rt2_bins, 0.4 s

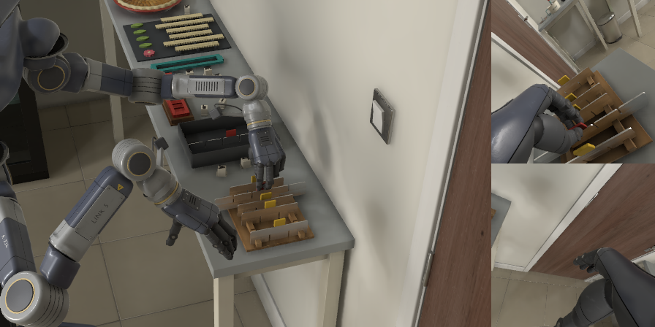R 517 -239 245, 0 0 -100, 100 0 0, 96, tips 15 -12 123, 21 106 124, 4 106 125, -13 107 122, -28 104 102. L 604 167 69, 3 -9 -100, -40 91 -10, 0, tips 15 -38 124, 23 -53 125, 5 -53 125, -10 -40 59, -21 -40 54. Base. Camera 705 -1378 1350, -7 78 -62, 99 10 1

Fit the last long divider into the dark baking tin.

0 128 128 128 128 128 128 0 128 128 128 128 128 128 128 128 128 128 128 128 128 128 128 128 128 133 128 128 128 255 128 128 128 128 128 128 128 128 128 128 128 128 129 129 130 128 128 128
